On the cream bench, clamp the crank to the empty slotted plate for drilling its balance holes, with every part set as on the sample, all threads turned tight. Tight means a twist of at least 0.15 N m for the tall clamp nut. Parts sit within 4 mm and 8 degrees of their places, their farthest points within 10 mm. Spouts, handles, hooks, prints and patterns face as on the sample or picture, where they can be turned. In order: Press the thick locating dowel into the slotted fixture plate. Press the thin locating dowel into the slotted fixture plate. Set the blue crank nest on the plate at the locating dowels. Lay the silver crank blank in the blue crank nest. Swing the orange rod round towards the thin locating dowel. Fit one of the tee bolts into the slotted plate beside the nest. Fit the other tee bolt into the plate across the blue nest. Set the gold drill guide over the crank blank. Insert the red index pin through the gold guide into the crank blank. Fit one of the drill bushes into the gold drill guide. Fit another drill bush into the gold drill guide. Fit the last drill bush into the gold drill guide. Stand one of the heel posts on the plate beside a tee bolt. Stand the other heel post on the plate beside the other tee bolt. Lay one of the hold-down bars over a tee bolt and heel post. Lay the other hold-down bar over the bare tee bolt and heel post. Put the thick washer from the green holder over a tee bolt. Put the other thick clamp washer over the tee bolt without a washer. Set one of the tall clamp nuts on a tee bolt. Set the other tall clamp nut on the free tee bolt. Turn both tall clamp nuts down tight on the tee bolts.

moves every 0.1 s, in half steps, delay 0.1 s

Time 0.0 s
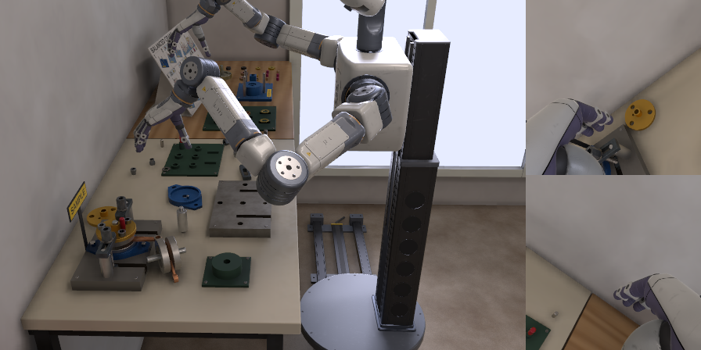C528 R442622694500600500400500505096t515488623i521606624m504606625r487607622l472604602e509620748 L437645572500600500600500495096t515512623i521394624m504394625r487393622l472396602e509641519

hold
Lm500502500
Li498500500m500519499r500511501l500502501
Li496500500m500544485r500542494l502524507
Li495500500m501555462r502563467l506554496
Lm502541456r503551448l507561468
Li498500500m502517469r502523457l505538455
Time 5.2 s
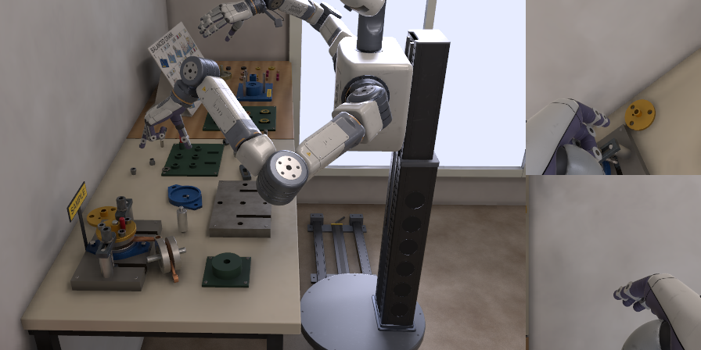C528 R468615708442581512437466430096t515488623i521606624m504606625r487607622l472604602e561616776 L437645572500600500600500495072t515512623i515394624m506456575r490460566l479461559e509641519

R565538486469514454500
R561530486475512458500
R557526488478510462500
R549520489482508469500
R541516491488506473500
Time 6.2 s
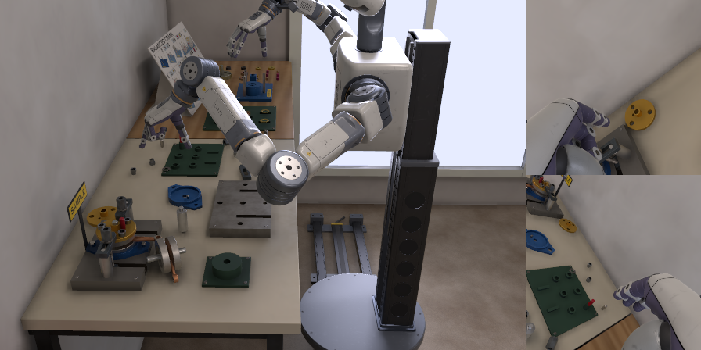C528 R491626703486599491416484448096t515488623i521606624m504606625r487607622l472604602e566618777 L437645572500600500600500495072t515512623i515394624m506456575r490460566l479461559e509641519

R500500500
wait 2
R511502511500490502500 L510506507500510500500t500492502i500507502
R527506522498478504500 L523512516500522500500t500488501i500511501
R551514542494462506500 L544522529500538500500t500489501i500512501
R570518557489448507500 L560530538500554500500t500489500i500512500
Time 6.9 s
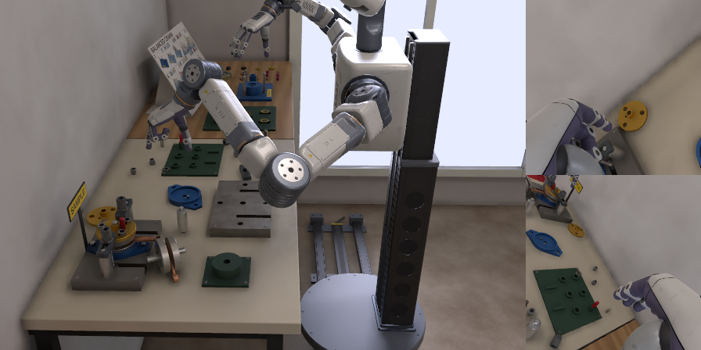C528 R496627707486598488425481436096t515488623i521606624m504606625r487607622l472604602e574624777 L442647575500600500598500480056t515501625i515406625m506456575r490460566l479461559e512643517

R578520563487440509500e587576492 L569536545500564500500t500489500i500512500
R572520559487442509500 L571538547500566500500t500489500i500512500
R555516546489454507500 L569540547500566498500t500489500i500505500
R536510530494468504500 L569538547502568498500t500497500i500505500
R519506515498482500500 L571540547502568498500t500497500
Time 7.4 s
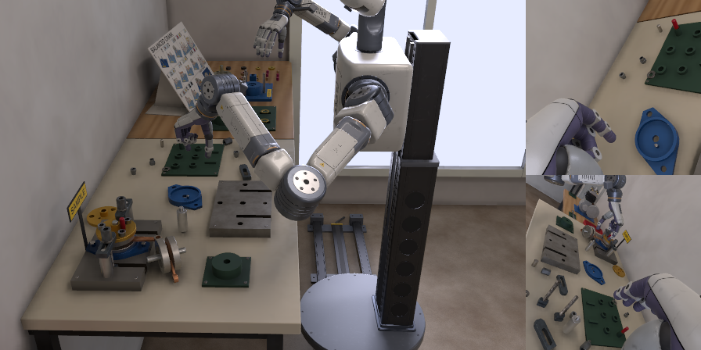C528 R512632720487595472460469414096t515488623i521606624m504606625r487607622l472604602e590637775 L459657587500600499571500430034t515487625i516419625m506456575r490460566l479461559e519648512

L573540547502568500500t500498500
L571540547500568500500t500497500
L569538547500568498500t500492499i500510499m500500498
L569538547500566498500t500499500i500501500m500500499
L569538547500566500500
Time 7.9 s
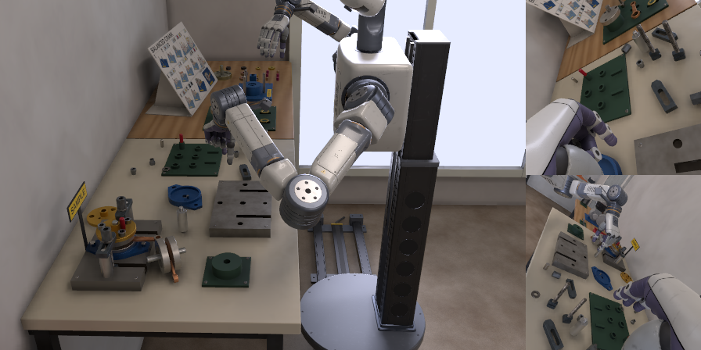C528 R513632720488595472462470412096t515488623i521606624m504606625r487607622l472604602e590637775 L478667599500600500518500402025t515481624i516427625m506456573r490460566l479461559e520654514

L571540547500568500500m500500501
L571540549500568498500
L571540549500568498500
L571538547500566498500
L569538545500566500500
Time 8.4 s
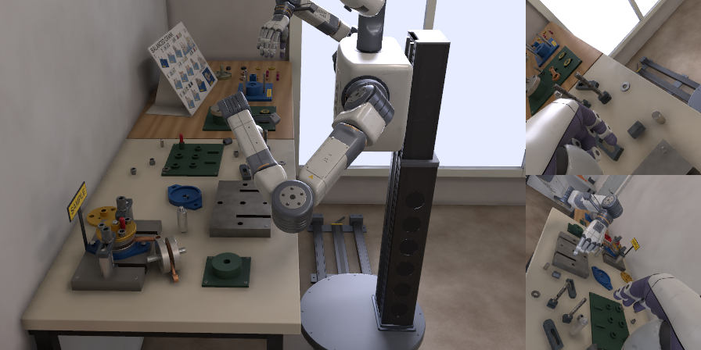C528 R513632720488595472462470412096t515488623i521606624m504606625r487607622l472604602e590637775 L497677611500600500459500409030t515484625i516423625m506456574r490460566l479461559e514663524

L569538545500564500500
L561538542500558500500
L554536536500550498500
L536530524500534498500
L517520511500516500500
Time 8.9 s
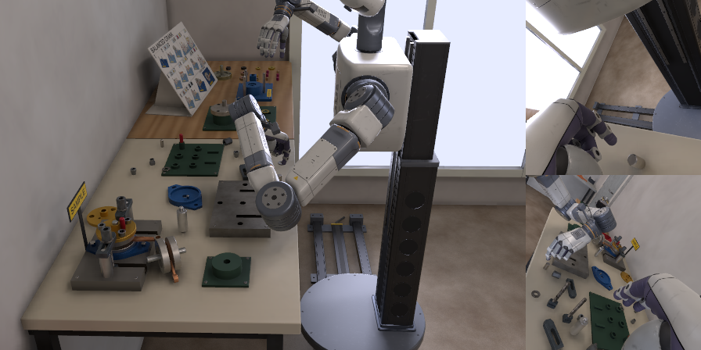C528 R513632720488595472462470412096t515488623i521606624m504606625r487607622l472604602e590637775 L511687621500600500421500438030t515484625i516423625m506456574r490460566l479461559e508671537

L506510502
L502504500
L500502500500500500500
hold
hold
L498508498t500493500i500505500
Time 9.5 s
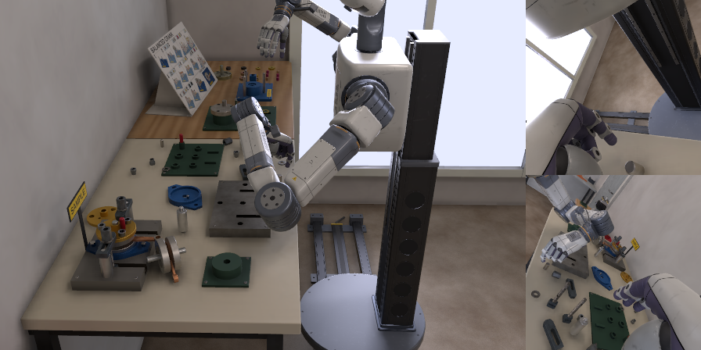C528 R513632720488595472462470412096t515488623i521606624m504606625r487607622l472604602e590637775 L512688621500600500420500440030t515484625i515423625m506456574r490460566l479461559e508671538

L498520498
L498530498502500498500i500505500
L498532498t500495500i500505500
L498526500t500495500i500505500
L500516500t500495500i500505500
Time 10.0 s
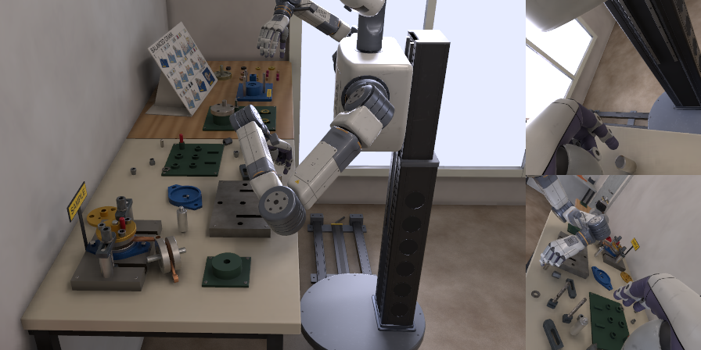C528 R513632720488595472462470412096t515488623i521606624m504606625r487607622l472604602e590637775 L512694621501600501420501440017t515475625i516431626m506456574r490460566l479461559e511674536

Lt500495500i500505500
L500502500t500495500i500505500
Lt500495500i500505500
Lt500495500i500505500
Lt500495500i500505500
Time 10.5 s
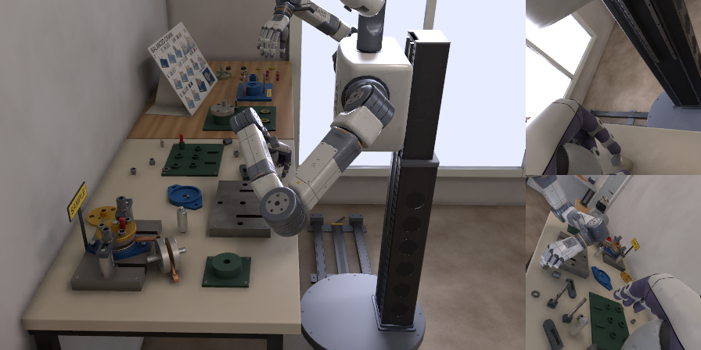C528 R513632720488595472462470412096t515488623i521606624m504606625r487607622l472604602e590637775 L512695621501600501420501440006t515468625i516438626m506456574r490460566l479461559e511674536

Lt499495500i500506500
Lt500497499i500503499
Lt500493497i501507497m500500498r500499499l500500499
Lt501489496i502510496m500500497r500500497l500500497
Lt501488496i502511496
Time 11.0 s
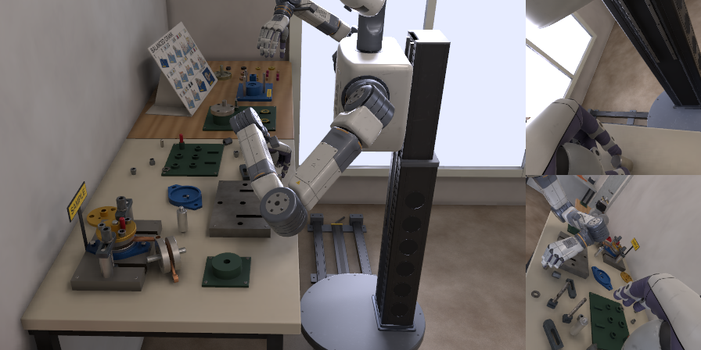C528 R513632720488595472462470412096t515488623i521606624m504606625r487607622l472604602e590637775 L512695621501600501420501440003t515466624i516441625m506456573r490460565l479461558e511674536

Lm500500497r500500497l501499497
Lm500500497r500500497l501499498
Lm500500497l501499498
Lm500500497r500500497l500500498
hold
L500496500m500500497r500499497l500500498
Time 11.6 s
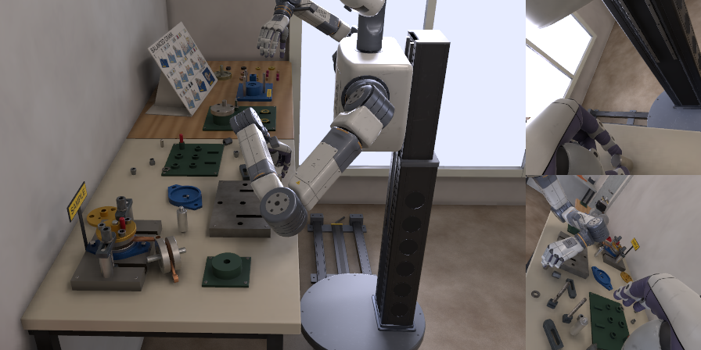C528 R513632720488595472462470412096t515488623i521606624m504606625r487607622l472604602e590637775 L512695621501600501420501440002t515466624i516441625m506456568r490460560l479460554e511674536

L500492500
L496480496t502489497m500500497r500499498l500499498
L489462489
L474450474m500499497r500499499
L455450459
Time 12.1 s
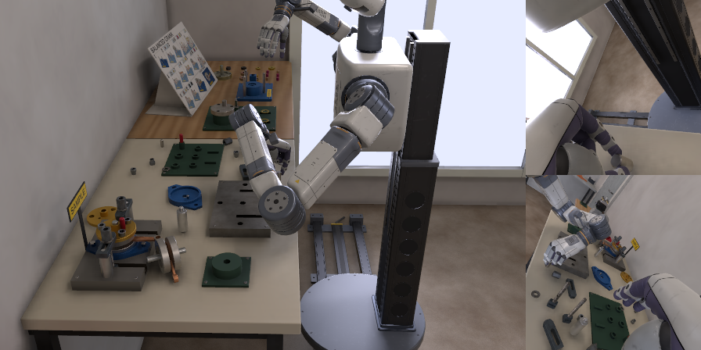C528 R513632720488595472462470412096t515488623i521606624m504606625r487607622l472604602e590637775 L510690619500600501420501440003t515466624i516441625m507456564r490459557l478459551e509671535

L436460442
L424478431500500500500r499499499l500499500
L417490422e509454456
L413496420e507446456
L413500420e505444462
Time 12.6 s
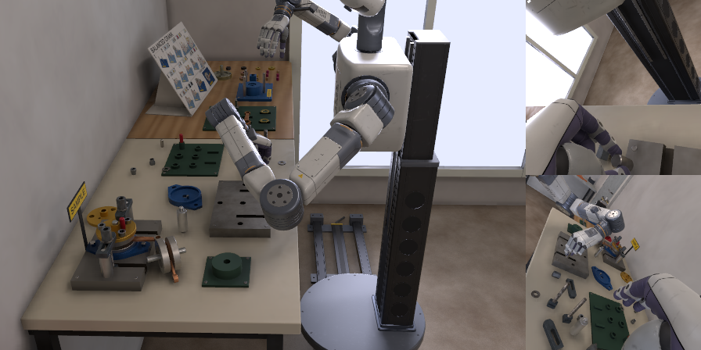C528 R513632720488595472462470412096t515488623i521606624m504606625r487607622l472604602e590637775 L492683603501600501420501440003t515466624i516441625m507455562r490458556l478458551e510660526

L417502424500500500500e502454474
L421506429e497458482
L430512435500500502500e497468488
L447516450e496480494
L470516474
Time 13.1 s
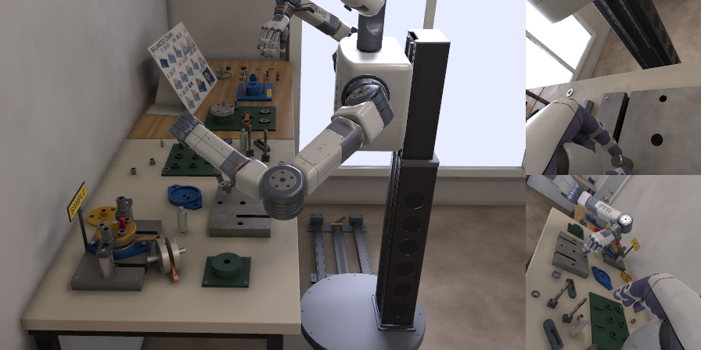C528 R513632720488595472462470412096t515488623i521606624m504606625r487607622l472604602e590637775 L472684585500600502420501440003t515466624i516441625m507455562r489458556l478458551e510651521

L489512489
L498506498500500500500
hold
hold
hold
L498504502
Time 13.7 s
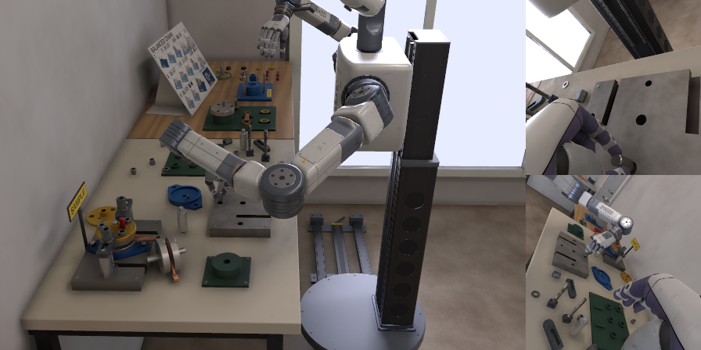C528 R513632720488595472462470412096t515488623i521606624m504606625r487607622l472604602e590637775 L469687582500600502420501440003t515466624i516441625m507455562r489458556l478458551e510651521

L498508502502498502500
L498510502
L498508500
L500508500
L500508500
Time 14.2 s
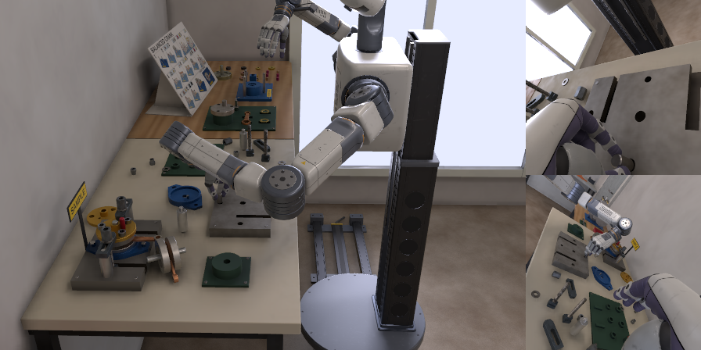C528 R513632720488595472462470412096t515488623i521606624m504606625r487607622l472604602e590637775 L469689583499600503421501439003t515466624i516441625m507455562r489458556l478458551e510652521

L500508500
L500508500
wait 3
Lt501494498i501505498
L500504500t500501500i500501500
Lt500502500i500498500
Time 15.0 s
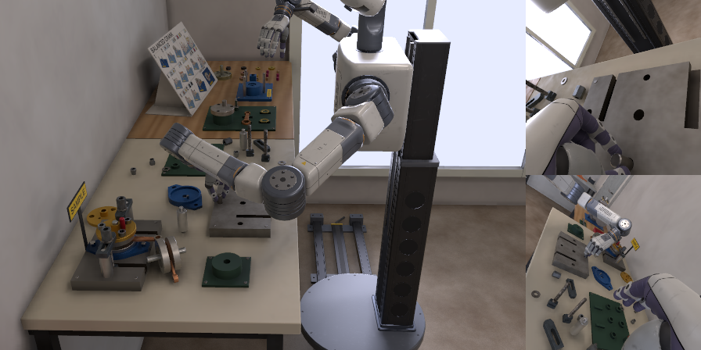C528 R513632720488595472462470412096t515488623i521606624m504606625r487607622l472604602e590637775 L469689583499600503421501439004t515466624i516440625m507455562r489458556l478458551e510652521

L500502500t500504500i499496500
L500494500t500509500i499491500m500500502r500501502l500501501
L502484500t500508500m500503504r501503503l501502505
L504468502t500505500i500495500m500502508r500501506l500501503
L507458509498500500500i500499500m500500506r500501504l501502504
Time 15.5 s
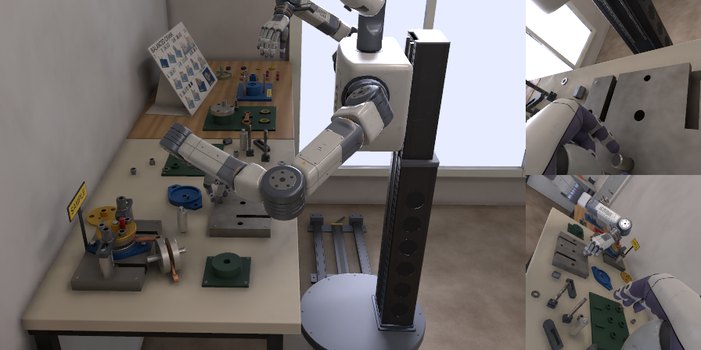C528 R513632720488595472462470412096t515488623i521606624m504606625r487607622l472604602e590637775 L469688583499600503421501439016t515475624i515431625m507456565r490460559l478460554e510651521

L515466517m500500503r500500503l501502503
L522488524496500500500m500500502r500500502l501501504
L519510519m500500502r500500502l500500502
L511526511r500500502l500500502
L504530504m500500502r500500502
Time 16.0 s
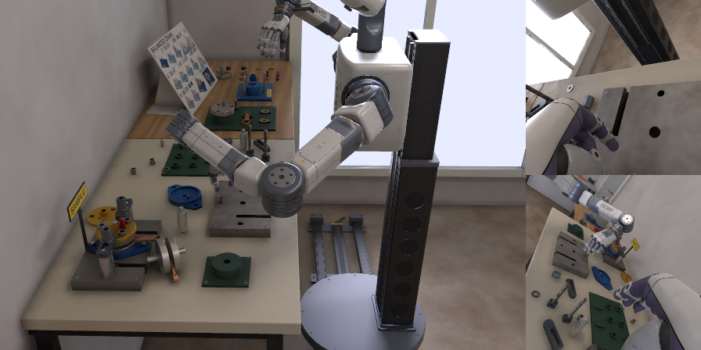C528 R513632720488595472462470412096t515488623i521606624m504606625r487607622l472604602e590637775 L473684587499600500421500439017t515476624i515431625m507457571r490460564l478461558e510651522

L502526500m500500502r500500502
L500530500m500500502
L500536498
L500536498500500496500
L500538496t504500501
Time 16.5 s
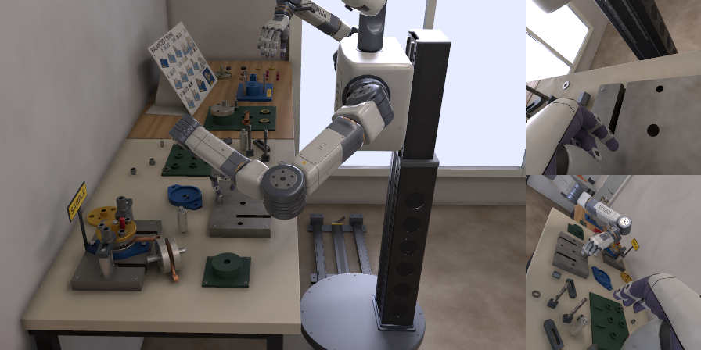C528 R513632721488595472462469412096t515488623i521606624m504606625r487607622l472604602e590637775 L473687587497600500421498439017t512475624i515431625m507457574r490460566l478461560e510652522

L500538496
Lt505499502
L500530496
L500522496t506499502
L500508496
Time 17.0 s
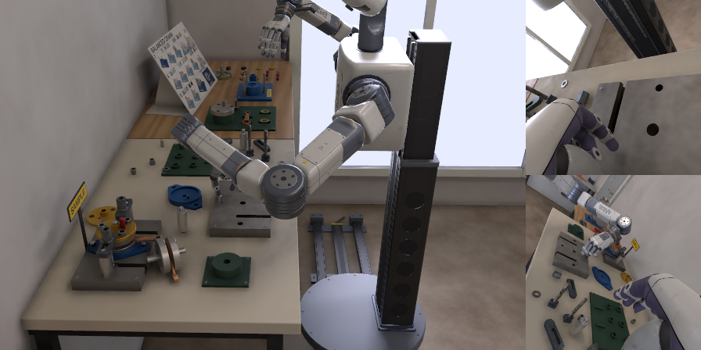C528 R513632721488595472462469413096t515488623i521606624m504606625r487607622l472604602e590637775 L473687587496600499421496439017t512475624i515431625m507457574r490460566l478461560e510652522

L498494496t507499501
L500486496e498488498
L502480498t505500500
Lt499501499
L500494500t496501499
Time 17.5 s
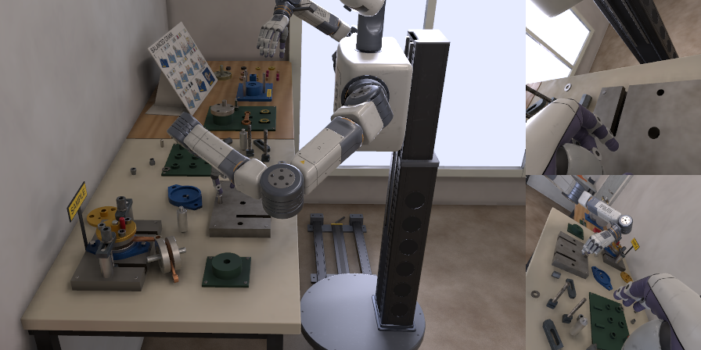C528 R513632720488595472462470412096t515488623i521606624m504606625r487607622l472604602e590637775 L473684587499600500421499439016t519474625i515431625m507457574r490460566l478461560e509650521

hold
hold
hold
L500506500
L500512500
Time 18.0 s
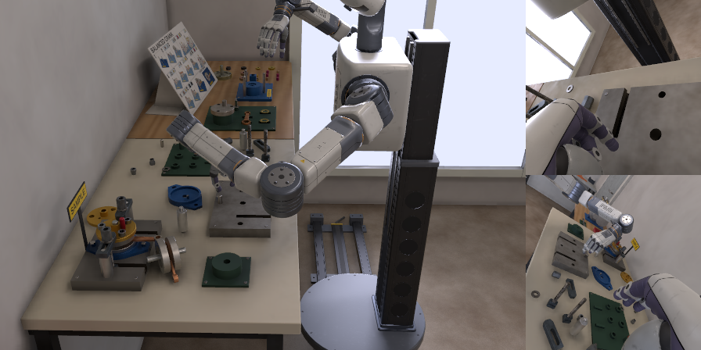C528 R513632720488595472462470412096t515488623i521606624m504606625r487607622l472604602e590637775 L473683587500600500421500439017t515475624i515431625m507457574r490460566l478461560e509650522

L500520500
L500524500
L500524500
L500528500
L500536500
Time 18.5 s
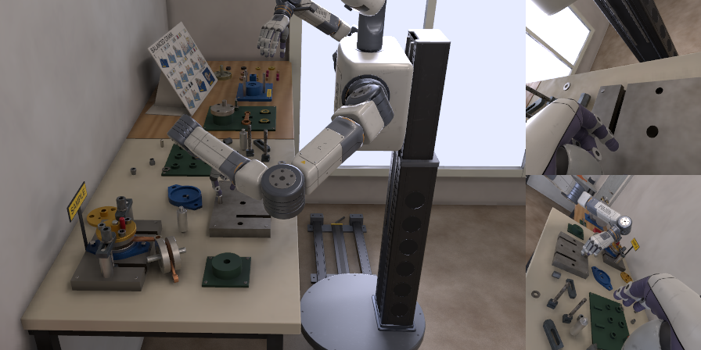C528 R513632720488595472462470412096t515488623i521606624m504606625r487607622l472604602e590637775 L473686587499600500421499439017t515475624i515431625m507457574r490460566l478461560e510651522

L500542500500500496500
L500544498t499500501
L500542498
Lt496500502
L500540500
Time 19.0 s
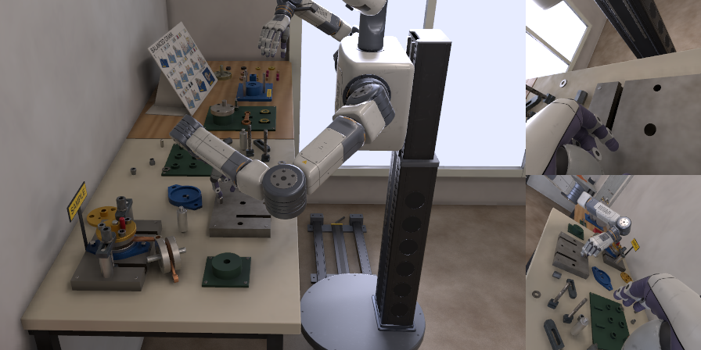C528 R514632720488595472463469412096t515488623i521606624m504606625r487607622l472604602e590637775 L473688587497600498421496439017t518476624i515431625m507457574r490460566l478461560e510652521

L500532500t495500502
L498522500t494500501
L498506500t493499501
L498490500t493499500
L498480502
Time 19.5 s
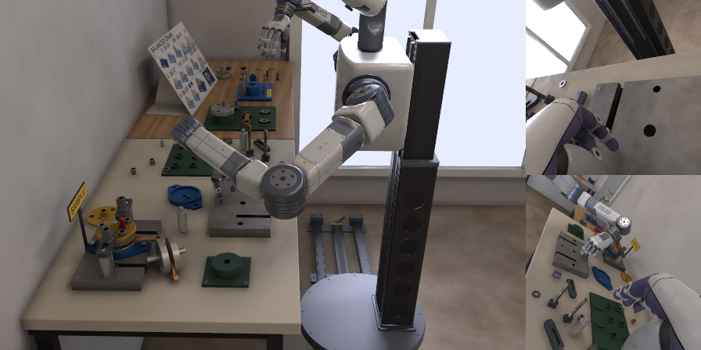C528 R513632720488595472462470412096t515488623i521606624m504606625r487607622l472604602e590637775 L473687587499600498421498439016t515475625i515431625m507457574r490460566l478461560e510652522

L500476502t500500499
L502484502t503501499
hold
hold
Lt501500500
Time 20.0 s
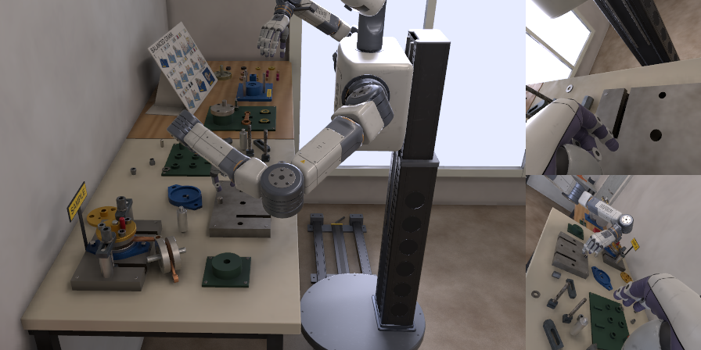C528 R513632720488595472462470412096t515488623i521606624m504606625r487607622l472604602e590637775 L473684587500600500421500439017t514475624i515431625m507457574r490460566l478461560e509651522

hold
L498498504500498500500t501507500i500493500
L491496513500492500500
L478496537502482498500
L460498563502468498500
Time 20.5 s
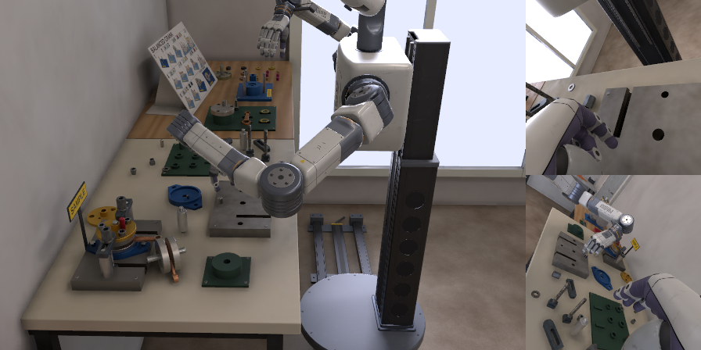C528 R513632720488595472462470412096t515488623i521606624m504606625r487607622l472604602e590637775 L472683589500600500423500436026t515481624i515425625m507457574r490460566l478461560e508651524

L446500587504456496500
L437502602506448496500e463508550
L435502606506446496500e462506554
L433502608506444498500e464506556
L435502608506444498500
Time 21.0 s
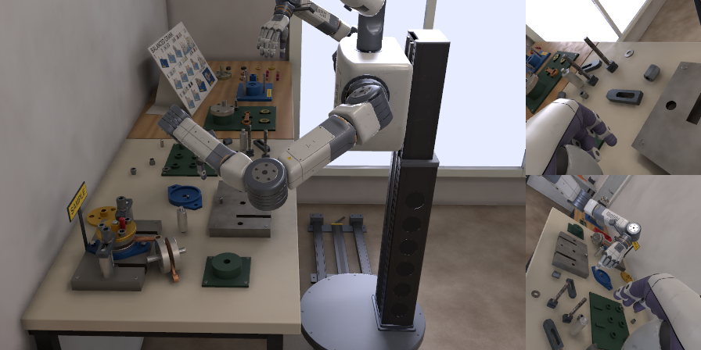C528 R513632720488595472462470412096t515488623i521606624m504606625r487607622l472604602e590637775 L458683613503600505456506410027t515482624i515424625m507457574r490460566l478461560e498653537

L437504606506446500500
L437504606508446501500
L435504606508446503500
L435502608508444503500
L437502606506446502500e476494567
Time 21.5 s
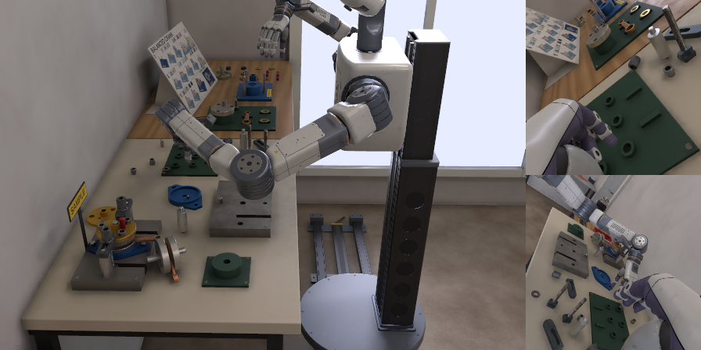C528 R513632720488595472462470412096t515488623i521606624m504606625r487607622l472604602e590637775 L441684641500599511502511401027t515482624i515424625m507457574r490460566l478461560e491655554

L437504608506446502500e477490573
L437502608506444504500
L434502612508442507500
L434502612508442507500
L439506604506448506500
